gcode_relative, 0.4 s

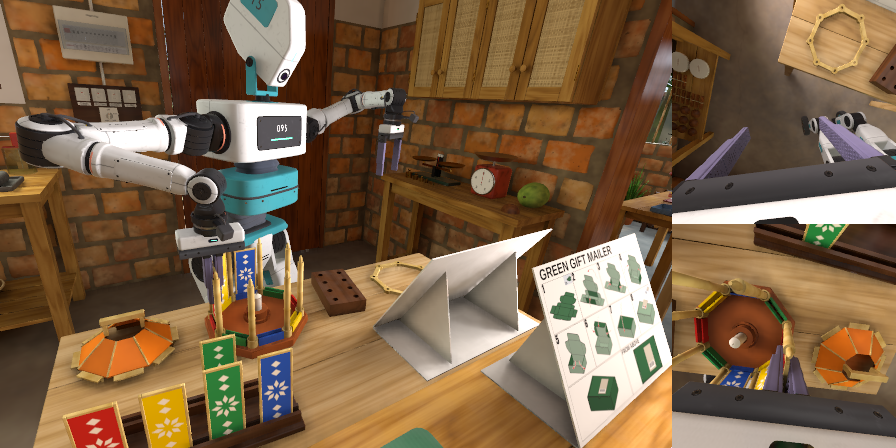R 293 -394 108, -5 2 -100, -47 -88 0, 4. L 350 375 300, 0 0 -100, 0 -100 0, 128. Base. Camera 849 -808 538, -48 80 -35, 84 53 6

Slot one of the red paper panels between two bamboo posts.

T1 G91 G1 X1.8 Y-1.0 Z-2.0 A-0.6 B-0.9 C0.0 S0.4
